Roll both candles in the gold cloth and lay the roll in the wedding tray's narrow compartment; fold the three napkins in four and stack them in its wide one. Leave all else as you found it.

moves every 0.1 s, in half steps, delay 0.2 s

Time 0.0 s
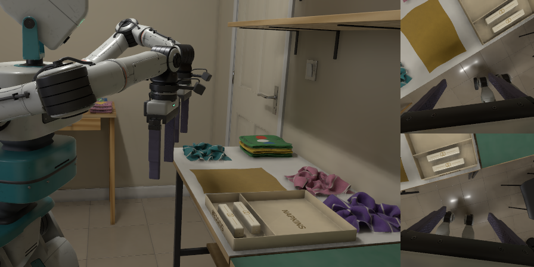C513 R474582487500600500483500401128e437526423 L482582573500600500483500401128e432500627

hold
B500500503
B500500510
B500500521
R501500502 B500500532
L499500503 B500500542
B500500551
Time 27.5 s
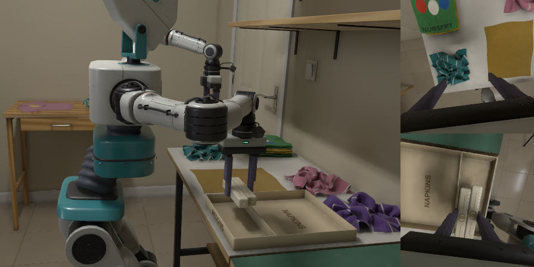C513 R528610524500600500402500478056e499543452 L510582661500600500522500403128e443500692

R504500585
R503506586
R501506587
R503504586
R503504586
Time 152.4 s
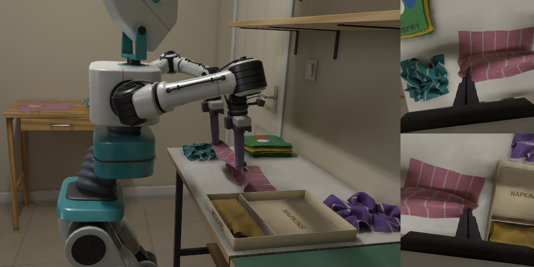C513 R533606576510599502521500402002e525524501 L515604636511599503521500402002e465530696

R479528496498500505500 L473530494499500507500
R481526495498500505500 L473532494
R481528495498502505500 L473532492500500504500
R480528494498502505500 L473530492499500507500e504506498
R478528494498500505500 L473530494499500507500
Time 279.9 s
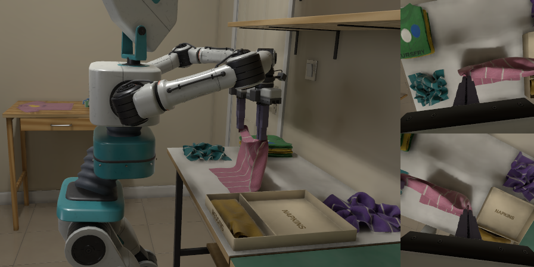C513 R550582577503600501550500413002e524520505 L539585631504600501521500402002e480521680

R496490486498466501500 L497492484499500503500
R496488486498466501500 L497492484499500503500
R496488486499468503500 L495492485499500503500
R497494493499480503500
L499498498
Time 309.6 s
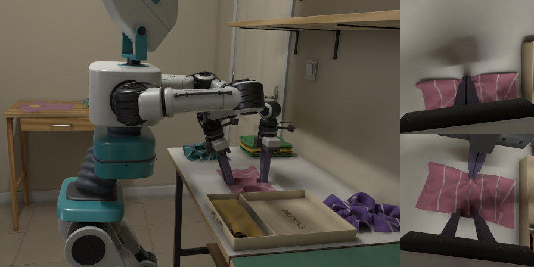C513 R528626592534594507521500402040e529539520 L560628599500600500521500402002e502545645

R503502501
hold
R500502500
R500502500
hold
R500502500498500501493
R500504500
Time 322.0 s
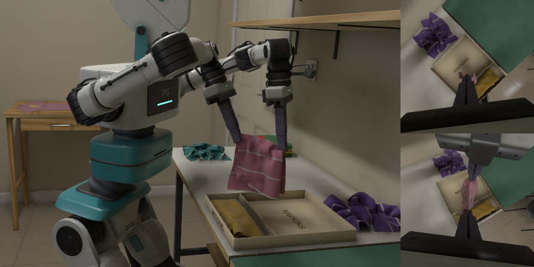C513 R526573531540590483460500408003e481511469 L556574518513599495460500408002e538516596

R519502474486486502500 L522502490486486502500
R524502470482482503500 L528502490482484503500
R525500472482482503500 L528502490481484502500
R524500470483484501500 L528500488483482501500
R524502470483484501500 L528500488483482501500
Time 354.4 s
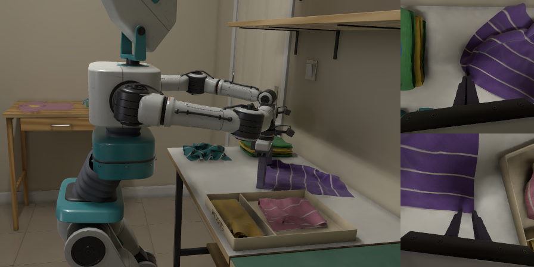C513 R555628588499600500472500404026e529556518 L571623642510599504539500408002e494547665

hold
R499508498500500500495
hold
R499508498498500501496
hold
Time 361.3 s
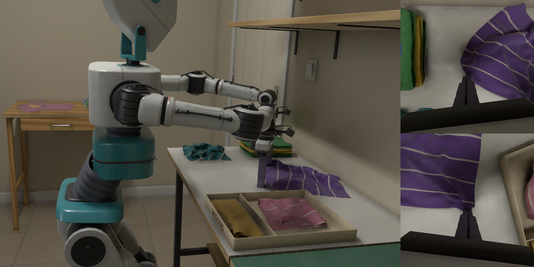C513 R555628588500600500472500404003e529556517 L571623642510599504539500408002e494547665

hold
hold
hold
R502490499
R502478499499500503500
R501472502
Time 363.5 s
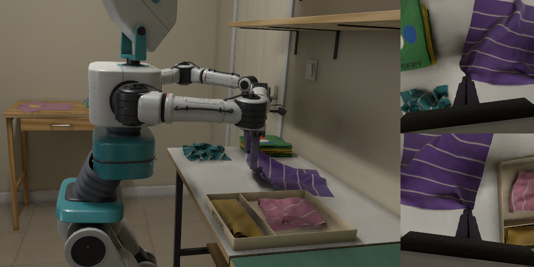C513 R546609586500600500497500400002e530547512 L547609645506600501522500402002e479538685

R469448483500490500500 L446448482500500504500
R469448483500490500500 L447448484
R469448483498490501500 L447448484498500505500
R469448483499490503500e494456487 L447448484
R469448485501490502500e492450482 L448448486500500504500
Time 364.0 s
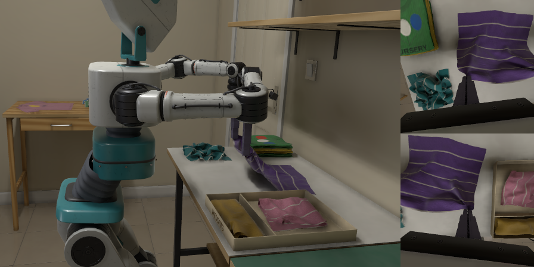C513 R538596582501600501506500400002e530541508 L533596641503600501521500402002e474533688

R469448483500490500500e493460488 L447448484
R469448483498490501500e490458487 L449448483500500504500
R471444482498492501500e487450484 L455444482
R471438482500492500500e481442482 L463440481
R472436480501492502500e479442481 L465438480e491466493
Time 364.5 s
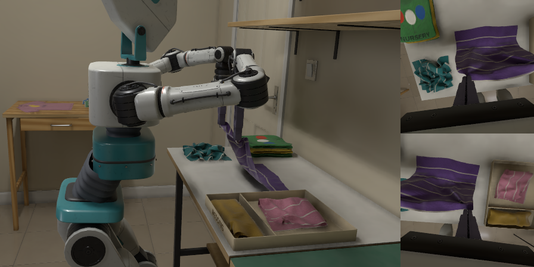C513 R529582577500600500516500401002e528530504 L519582636501600501521500402002e469527691

R472438480501492502500e479450483 L465438480e491464493
R472438481498494501500e476448484 L468436481e492466491
R472438481498494501500e475450487 L468438481e486460489
R472438481500494500500e474456485 L466438482e481452486
R474438481500494500500e471454484 L468438481e481454486
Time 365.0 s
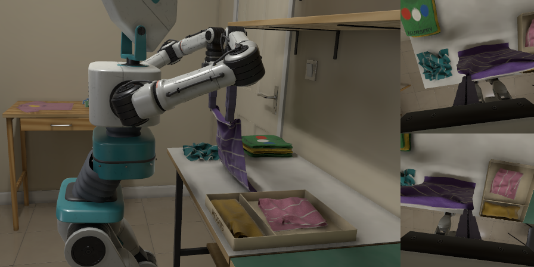C513 R522565572500600500523500403002e522515499 L510565631500600500522500402002e466518689

R480444485500494500500e474460490 L477446486e483460486
R487452490e476464495 L485452491e483462486
R491456493e474464496 L490456491e487468486
R490456491498498501500e476468500 L492456491e494474485
R490456491e476470500 L491454493e488472483
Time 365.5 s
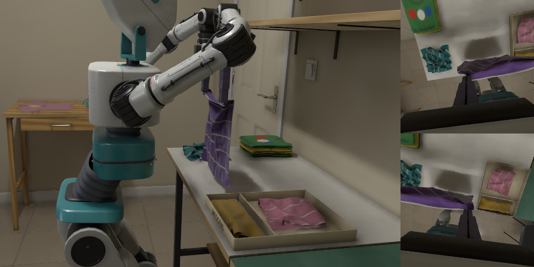C513 R516549568500600500527500404002e515503495 L502549627500600500522500402002e461506685

R491458493e473470499 L491458493e482468484
R494474496e481480497 L494474496e487478490
Re493492499
R503500501
hold
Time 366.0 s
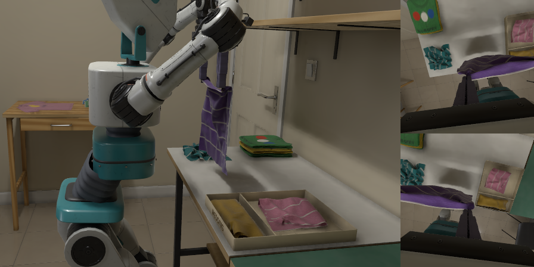C513 R513538566500600500528500404002e508495495 L500538625500600500521500402002e458499681

hold
hold
hold
hold
hold
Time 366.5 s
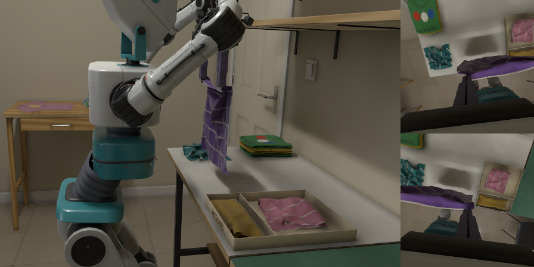C513 R513538566500600500528500404002e508495495 L500538625500600500522500402002e458499681

hold
hold
hold
hold
hold
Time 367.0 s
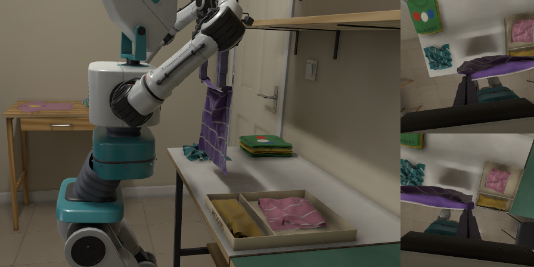C513 R513538566500600500528500404002e508495495 L500538625500600500522500402002e458499681

hold
hold
hold
hold
hold
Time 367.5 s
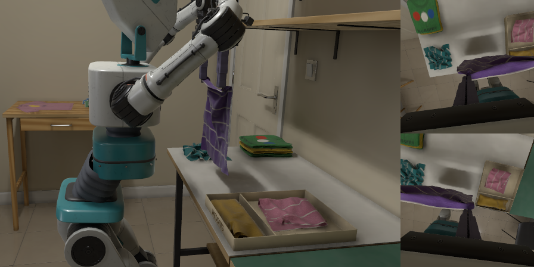C513 R513538566500600500528500404002e508495495 L500538625500600500522500402002e458499681

hold
hold
hold
hold
hold
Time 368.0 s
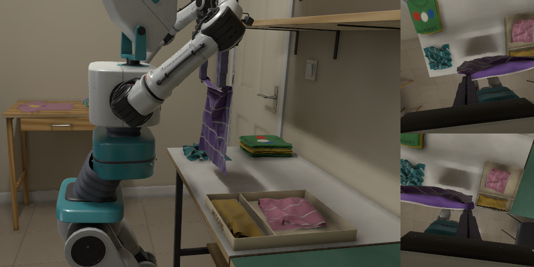C513 R513538566500600500528500404002e508495495 L500538625500600500522500402002e458499681

hold
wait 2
R498516501 L500516500
R498532501 L499532498
R499538498 L500538500
R499538498 L500538500
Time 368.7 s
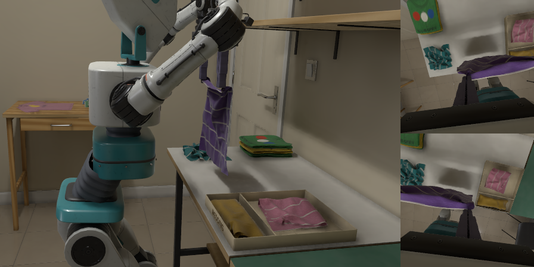C513 R513540566500600500528500404002e508496495 L500540625500600500522500402002e458499681

R498538501502498499500 L497538499
R498536501 L500538500
R503532501 L504534500
R510530502e504506498 L510530502498502501500
R512528503 L512526502
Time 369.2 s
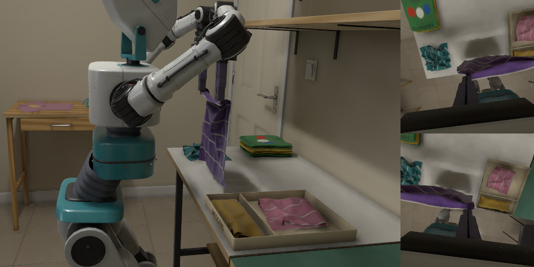C513 R513550566500600500529500404002e511500492 L500550625500600500522500402002e459503684

R512524502 L512524503
R517518504 L517518504e502502499
R524512505 L522512506
R527510506 L527508506
R527508506 L527508506
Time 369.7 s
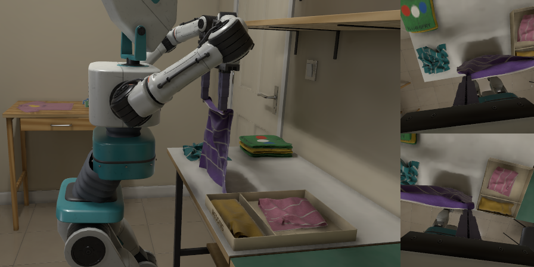C513 R517557567500600501529500404002e513503493 L504557626499600499521500402002e461506685

R527508506 L527510506
R527510506 L527510506501500497500
R531514506 L531514506
R536518508 L536518508
R539522509 L541520508
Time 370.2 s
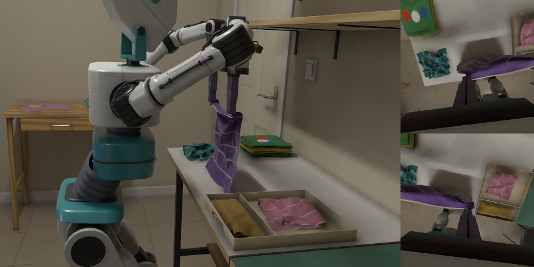C513 R523560568500600500529500404002e515505494 L510560628500600500521500402002e464508684

R541522508e509508511 L541522508
R538528507501500497500 L538528507
R536532508 L536534508501500497500
R536536508500500496500 L536536508500500496500
R536536508 L536536508
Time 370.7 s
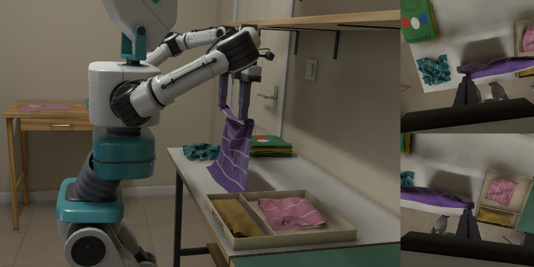C513 R534566570500600501529500404002e518508497 L521566630500600500521500402002e469511683

R536536508501500497500 L536536508500500496500
R538536507501500497500 L536536508e515512494
R536536508500500496500 L536534508501500497500e514510492
R536534508 L536534508501500497500e516512491
R536536508501500497500 L538536507500500496500
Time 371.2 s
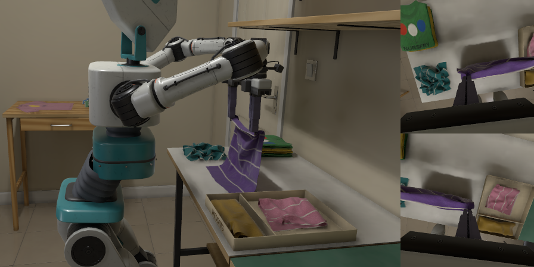C513 R544576573502600501529500404002e521514500 L531576632503600500521500402002e473515682

R534534507503500497500 L534534507500500496500
R521520504 L521520504
R507506501
hold
hold
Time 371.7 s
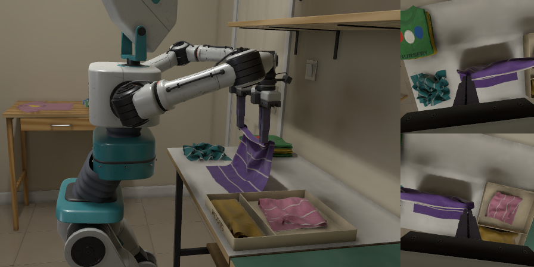C513 R552584574505600502529500404002e524518502 L539584634505600501521500402002e477519680

L500500500
hold
hold
hold
hold
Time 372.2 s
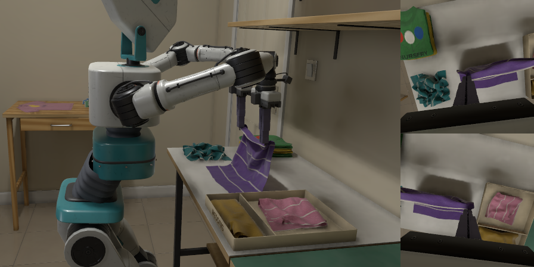C513 R552584574505600502529500404002e524518502 L539584634505600501521500402002e477519680

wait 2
R514514507499500498500 L513516505
R529530511 L524530511501500497500
R537538515499500498500e508514523 L530538513501498497500
R537536515501500497500 L530536513501498497500
R534534513500500496500 L529534511500500496500
R534536513 L529536511
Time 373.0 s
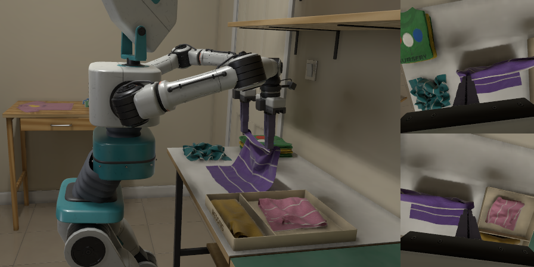C513 R559591577507600501528499404002e526522507 L545591636507600501522500402002e480523679

R533536512 L531534511502500499500
R536534508501500502500 L534534509501500502500
R536532508500500504500 L535534506499500503500
R536534508 L534534507500500504500
R536534508499500503500 L534532507500500504500e525518472
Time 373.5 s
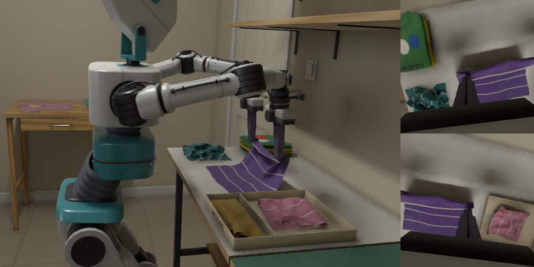C513 R568600580506600501528500404002e527527512 L553600639506600501522500402002e483527677

R530530504498500505500 L528528505500500504500e521516473
R500510500498500510500 L500512500499500507500e511506486
R467492495497500514500 L467494495497500514500
R452480490496500515500 L452480490496500517500
R449484487495500518500 L450482489495500519500
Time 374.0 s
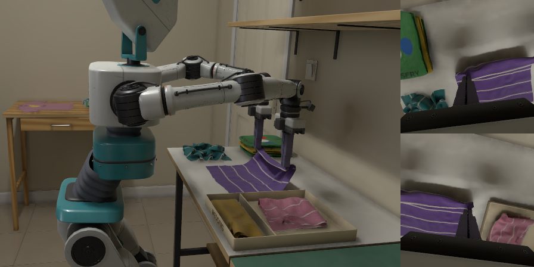C513 R573606581499600500528500404002e528534521 L557606640500600500522500402002e489532670

R450494489495500519500 L450496489494500522500
R451506488496500521500 L451506488494500522500
R451510488495500524500 L451510488495500524500
R451512488495500524500 L451510488496500521500e502508499
R454518489496500517500 L452518490496500517500e500506504
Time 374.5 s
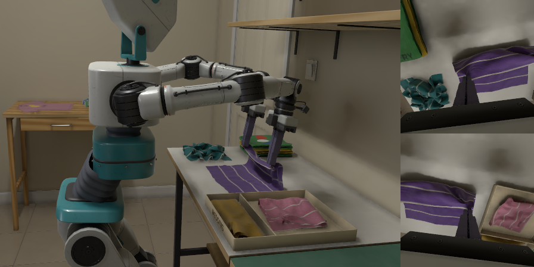C513 R559604578482598496528501404002e529533519 L544604637481598496522500402002e489532672

R455526491497500512500 L455526491497500512500
R455530491498500510500 L457530490498500510500
R457530490497500508500 L457530490500500509500
R461526491500500500500e501500471 L459524492500500500500
R464520492503500492500e499488463 L464520492500500491500
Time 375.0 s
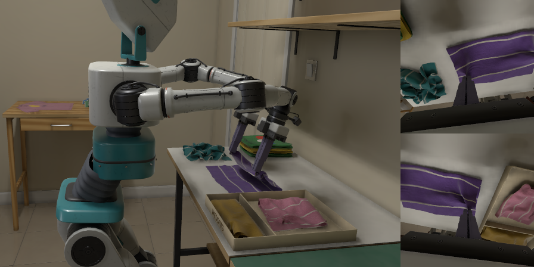C513 R546610575468595493528502404002e529538517 L531610634468595493522500402002e488535674

R466516493503500488500 L465518494503500488500
R466518493503500486500 L466518493503500488500
R471520493504500485500 L471520493503500486500
R473524494504500483500 L474524496504500483500
R476524495504500483500 L476526495503500481500
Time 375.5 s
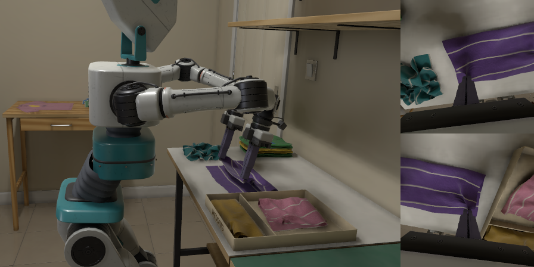C513 R537616573477597494528501404002e529536508 L521616632477597496522501402002e481536682

R479522496504500485500 L478522494502500484500e479492518
R486514497502500490500 L485512496502500490500e489492509
L496504500501500497500
hold
hold
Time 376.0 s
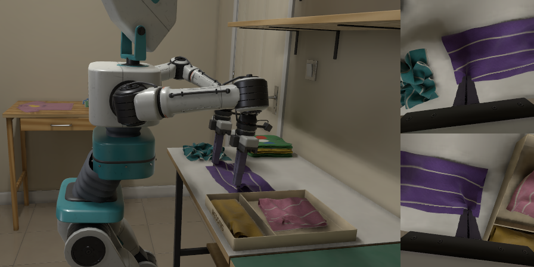C513 R531621572490599497528500404002e528535502 L516621631490599498522501402002e476534687

hold
R495504498501500497500 L495504498501500497500
R490508498502500495500 L492508497501500493500
R488510497502502495500 L490508498501502493500
R488510497502502495500 L490508498499502494500
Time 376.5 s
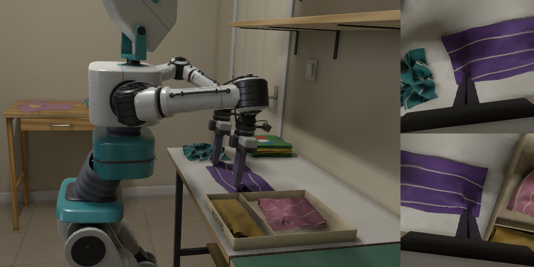C513 R531622572491600498528500404002e528535502 L515622630491600498522500402002e476535687

R486510497502502495500 L490510498500500496500
R488508497499500494500 L488510498502500495500
R490510498500500496500 L490510498502500495500
R493512499500500496500 L493512499500500496500
R493512499500500496500 L496512500500500496500
